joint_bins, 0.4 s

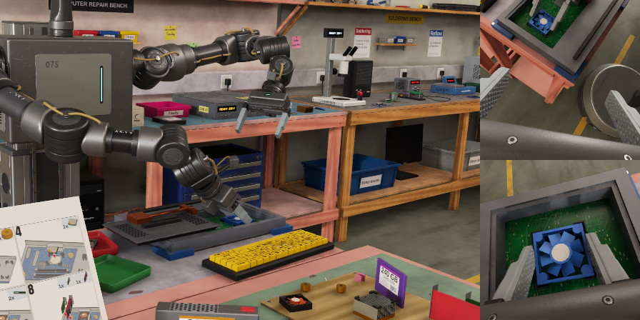R joints 71 -12 -80 51 -50 4 -127, 544 248 821, -3 72 -69, 100 4 0, 58. L joints 32 101 -28 121 -50 33 -113, 394 426 1002, 30 -60 -74, -90 -44 0, 110. Torso joints 662. Camera 1819 -774 1327, -76 61 -22, 62 79 5

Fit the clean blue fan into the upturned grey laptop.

128 128 128 127 128 129 128 177 128 128 128 128 128 128 128 255 128
